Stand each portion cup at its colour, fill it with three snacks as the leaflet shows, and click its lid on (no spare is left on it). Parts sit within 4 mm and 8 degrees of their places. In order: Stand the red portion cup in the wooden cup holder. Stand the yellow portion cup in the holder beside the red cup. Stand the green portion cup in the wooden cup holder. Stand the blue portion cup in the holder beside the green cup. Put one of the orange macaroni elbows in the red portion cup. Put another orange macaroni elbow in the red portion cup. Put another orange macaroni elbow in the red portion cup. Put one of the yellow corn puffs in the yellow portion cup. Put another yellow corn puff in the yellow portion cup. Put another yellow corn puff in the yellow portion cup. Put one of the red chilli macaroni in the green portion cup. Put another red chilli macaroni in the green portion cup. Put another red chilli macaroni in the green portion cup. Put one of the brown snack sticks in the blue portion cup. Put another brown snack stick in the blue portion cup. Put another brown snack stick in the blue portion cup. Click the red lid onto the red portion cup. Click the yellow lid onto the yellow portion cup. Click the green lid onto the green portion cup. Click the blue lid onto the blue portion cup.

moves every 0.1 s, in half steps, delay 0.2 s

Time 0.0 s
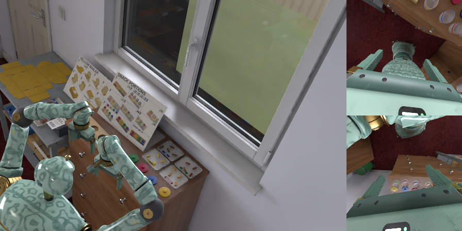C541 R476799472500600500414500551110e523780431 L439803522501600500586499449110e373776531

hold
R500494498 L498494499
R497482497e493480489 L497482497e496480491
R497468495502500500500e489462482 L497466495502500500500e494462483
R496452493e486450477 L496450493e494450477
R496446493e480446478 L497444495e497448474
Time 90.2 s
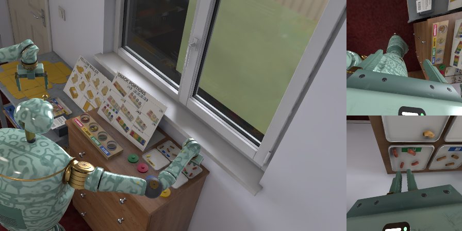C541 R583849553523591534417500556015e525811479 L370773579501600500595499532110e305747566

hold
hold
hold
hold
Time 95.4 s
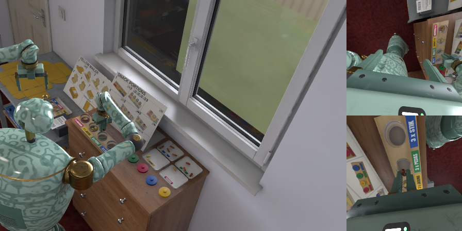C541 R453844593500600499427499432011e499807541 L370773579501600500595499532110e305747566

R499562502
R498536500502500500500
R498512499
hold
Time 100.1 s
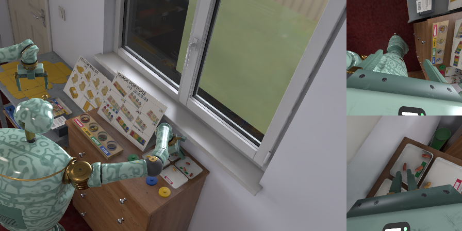C541 R571852566564577494490500401015e523799500 L370773579501600500595499532110e305747566

R531534494
R538542494500504500500
R531538494
R524526496
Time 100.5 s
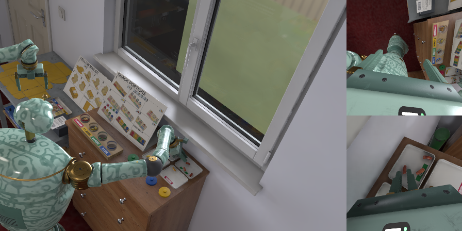C541 R575857566564577492489499401015e523801501 L370773579501600500595499532110e305747566

R514516497
R506508499
hold
hold
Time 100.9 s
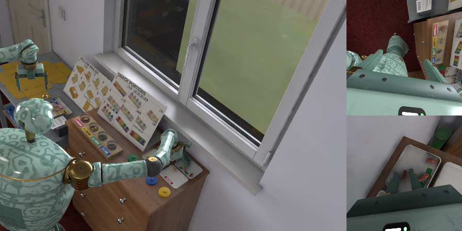C541 R580862565564577492487500401027e523804503 L370773579501600500595499532110e305747566

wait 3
R500498498
hold
hold
R500498500
hold
R500498500500500500481
hold
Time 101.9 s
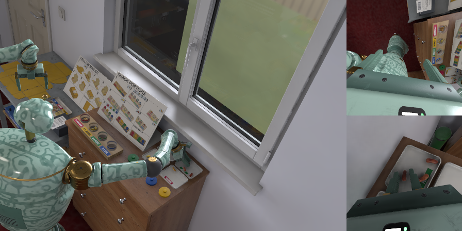C541 R580862565564577492488500401027e523804503 L370773579501600500595499532110e305747566

hold
hold
hold
hold
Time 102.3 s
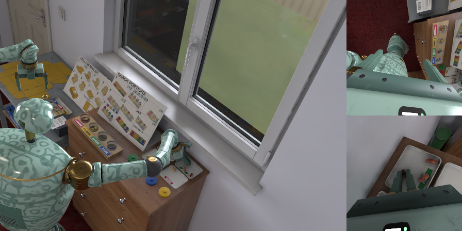C541 R580862565564577492488500401011e523804503 L370773579501600500595499532110e305747566

R474470503502502501500
R446438506503504503500
R420418510507508511500
R406420514513514517500
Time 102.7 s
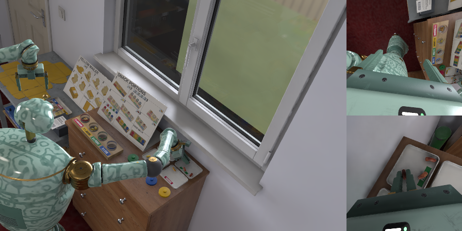C541 R575856566563577492487501401011e523801501 L370773579501600500595499532110e305747566

R389438518514520521500
R376460524514520521500
R365478531512520522500
R363490531512520522500
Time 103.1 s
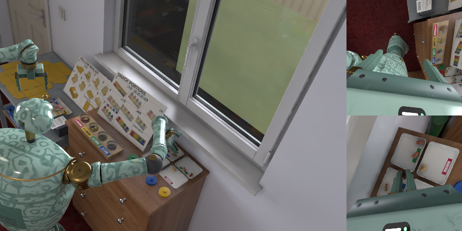C541 R555844569553585494476508403011e523796500 L370773579501600500595499532110e305747566

R361498532512520522500
R361502532512522524500
R363502531510522524500e481496548
R363502531508520523500e479502549
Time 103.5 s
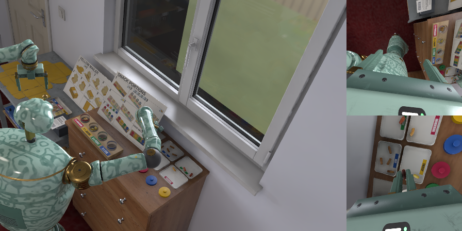C541 R523842576537593496459512410011e520794509 L370773579501600500595499532110e305747566

R361500532508520523500e477510554
R360502532508522525500
R360502532508522525500
R363500531508522523500
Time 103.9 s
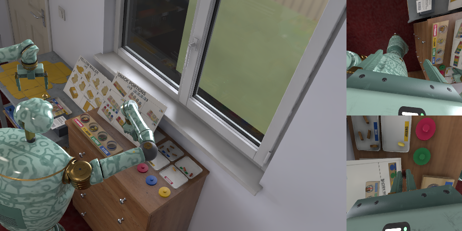C541 R498842582524597497446510416011e516794517 L370773579501600500595499532110e305747566

R361500530506522523500
R365500531504522524500
R381500527503516518500
R408500521503510512500
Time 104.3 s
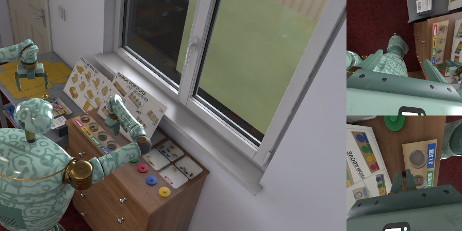C541 R470842589508600499432505427011e508799530 L370773579501600500595499532110e305747566

R445498512502506508500
hold
hold
hold
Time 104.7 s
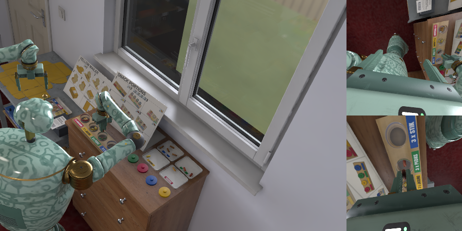C541 R453842593500600500427500432011e500803540 L369773579501600500595499532110e305747566

R502526500
R502554500
R504562501
R504552501
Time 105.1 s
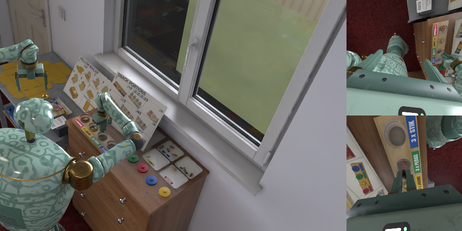C541 R454846593500600500427500432011e500804540 L369773579501600500595499532110e305747566

R502530500
R501510498
hold
hold
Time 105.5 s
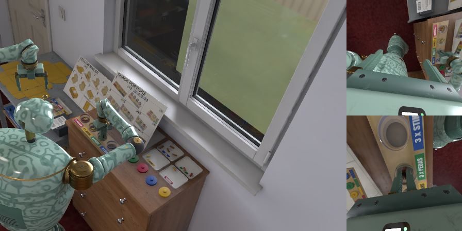C541 R454855593500600500427500432011e501811539 L370773579501600500595499532110e305747566

R500498500500500500510
R500498500500500500504
R498496499
R495480497500500500497
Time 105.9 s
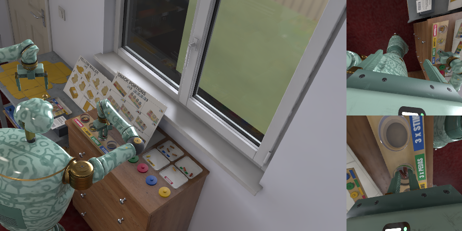C541 R455855593500600500427500432016e501811539 L370773579501600500595499532110e305747566

R497462497
R514448492504506499500
R539444482506512499500
R578458467508520500500
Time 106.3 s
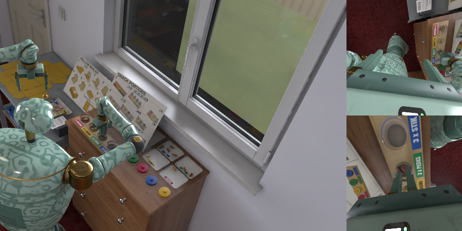C541 R455849592500600501426501433013e502807538 L369773579501600500595499532110e305747566

R610478455510526499500
R626492451512528499503
R627498449512528499500
R625500449513528501500
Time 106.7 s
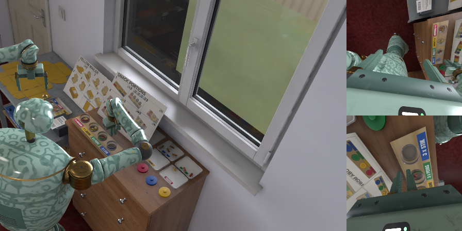C541 R473843585501600508417505445013e511805527 L370773579501600500595499532110e305747566

R625500449513528501500
R627500449513528501500
R625498449513528503500
R625498449515528502500
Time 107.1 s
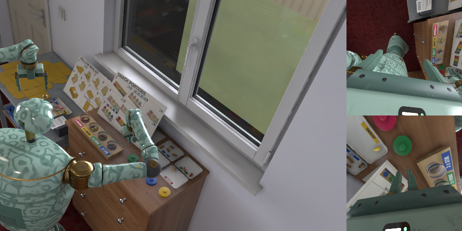C541 R499843575503599517407509463016e522807504 L370773579501600500595499532110e305747566

R625498449515528502500
R627498449513528503500
R627498449514526505500
R623500450514526505500
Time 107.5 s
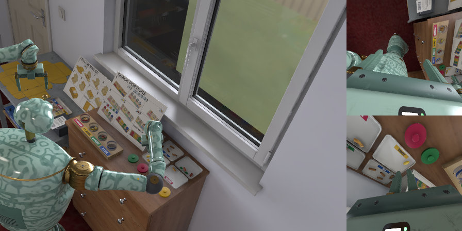C541 R526842564504596527402509484016e526808482 L370773579501600500595499532110e305747566

R626502451514528507500
R625508455516528506500
R622516460516526506500
R601532476512520505500
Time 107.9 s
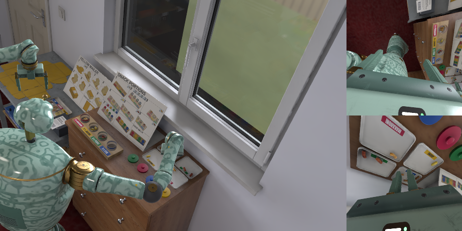C541 R553843554505593535400504504016e525806469 L370773579501600500595499532110e305747566

R572542492507514502500
R535532501
hold
hold
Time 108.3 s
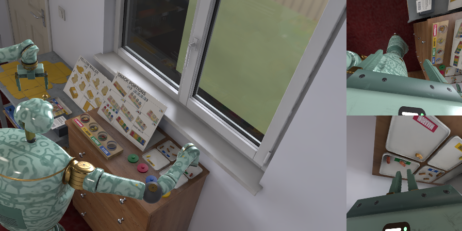C541 R573849549507591541402500517016e525807470 L370773579501600500595499532110e305747566

hold
R499500502
hold
R500512506500500500505
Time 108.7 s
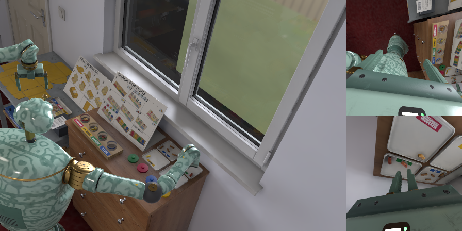C541 R573850550508591541402500517016e525807470 L370773579501600500595499532110e305747566

R500532516500498500500
R500546523
R502550524500498500500
R503540520
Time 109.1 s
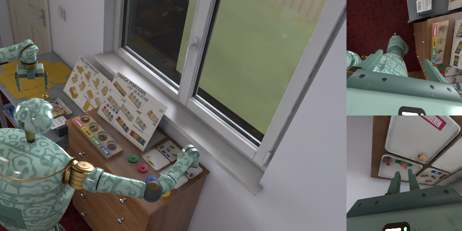C541 R573856553507591541401500516021e525809473 L370773579501600500595499532110e305747566

R501528512
R500514506
R500506500
hold
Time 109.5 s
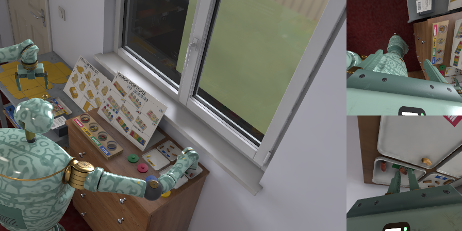C541 R573862556507591541401500516021e525812476 L370773579501600500595499532110e305747566

hold
R500498500
R500498500500500500488
hold
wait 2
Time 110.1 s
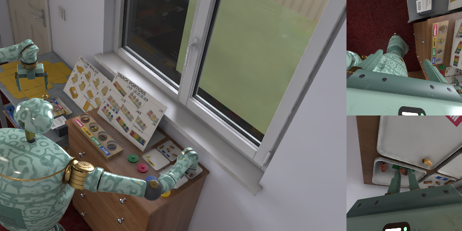C541 R574863556507591541401500516021e525812476 L370773579501600500595499532110e305747566

R498480490
R496448476500498500497
R479420468495492497500
R452408473490482494500
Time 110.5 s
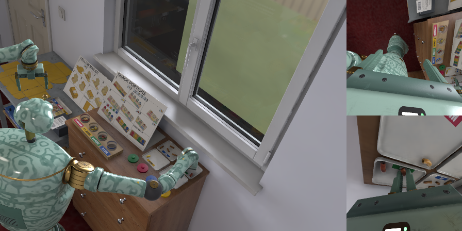C541 R573861556507591541401500516011e525811476 L370773579501600500595499532110e305747566

R424422493488478493500
R397452518486476493500
R379480537484474496500
R377494544484474496500
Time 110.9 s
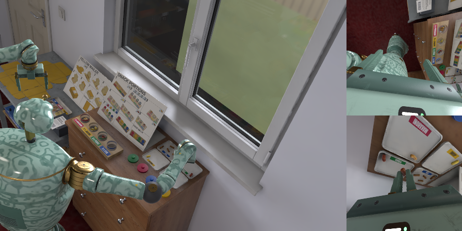C541 R564845551507593537400505506011e524806469 L370773579501600500595499532110e305747566

R374500549486474495500e507502542
R374500549486474495500
R374498549487474497500
R378500548487474497500
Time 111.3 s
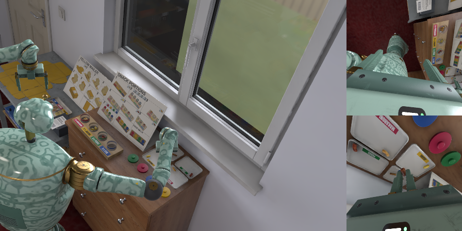C541 R539843559505596528401509487011e525807474 L370773579501600500595499532110e305747566

R378502548487474497500
R376502548485474500500
R378500548487474499500
R378500548487474499500
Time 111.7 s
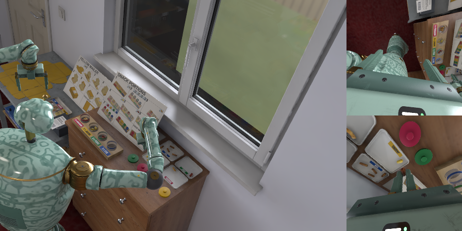C541 R513843569504598520406510468011e525808490 L370773579501600500595499532110e305747565

R378500548487474499500
R378500548488474501500
R378500548488474501500
R380498545488474501500
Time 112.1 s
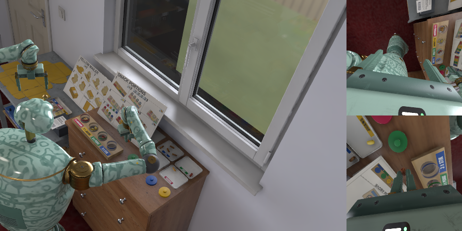C541 R487843580502599510414507450011e519807513 L370773579501600500595499532110e305747565

R389500541490478502500
R406500537494484501500
R436500525
R470498512500496502500
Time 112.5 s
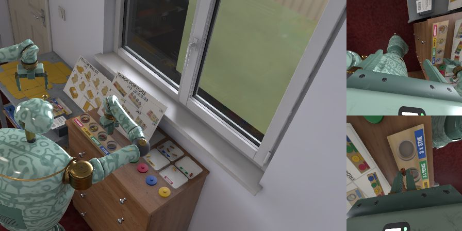C541 R462843590501600501424501435011e506805534 L369773579501600500595499532110e305747565

hold
hold
hold
hold
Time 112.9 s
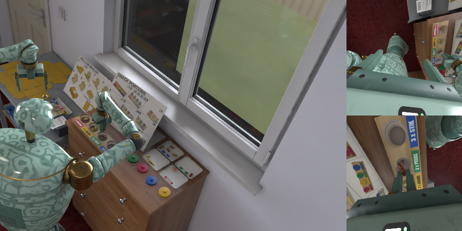C541 R454843593500600500427500431011e500804540 L370773579501600500595499532110e305747565

R498526499
R497552497
R495562497
R495552497
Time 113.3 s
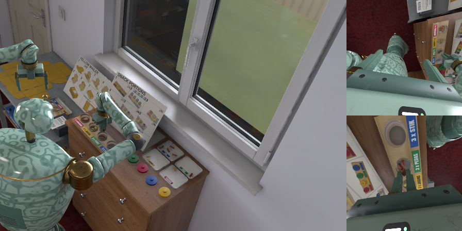C541 R453847593500600500427500431011e500808540 L369773579501600500595499532110e305747565

R495530497
hold
hold
hold
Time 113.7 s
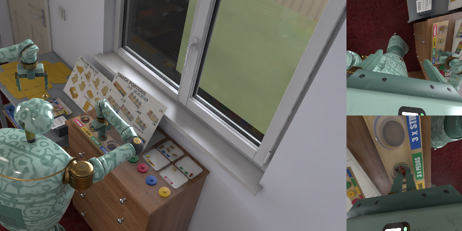C541 R453856593500600500427500432011e500813539 L370773579501600500595499532110e305747565

R500500500500500500504
hold
R502490500
R506472500
R518454497502504500500
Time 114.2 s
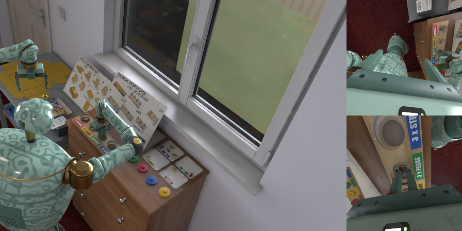C541 R453856593500600500427500431015e500812539 L370773579501600500595499532110e305747565

R531442494504510499500
R560446485508518500500
R596464473515524500500
R625484466517528502500
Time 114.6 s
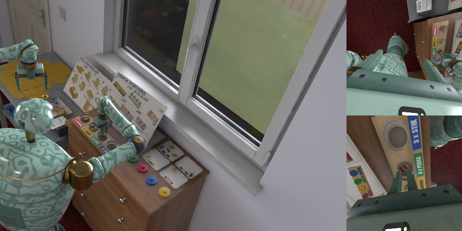C541 R456847592500600502425501434015e502808538 L369773579501600500595499532110e305747565

R632494466517530504500
R633498470516530504500
R631500472516530504500
R632500476516530504500
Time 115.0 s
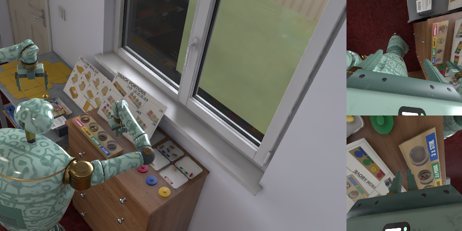C541 R480843586500599514413507451015e516808519 L370773579501600500595499532110e305748566

R635498480517530504500
R634498484518530506500
R635498488517530508500
R635504494517528508500
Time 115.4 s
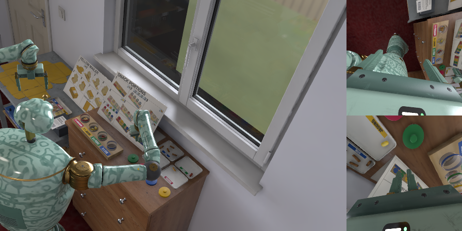C541 R512842581500596527404508474015e524811497 L370773579501600500595499532110e305748565

R634512499518528508500
R616526503517524508500
R586542513512518505500
R550540516507512502500
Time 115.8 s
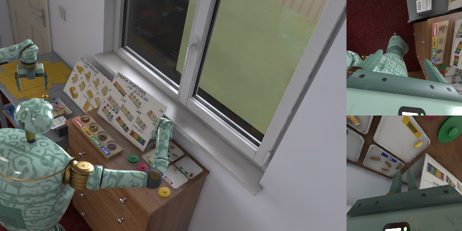C541 R537844580500593537400503493015e525812491 L370773579501600500595499532110e305748565

R518522512
hold
hold
hold
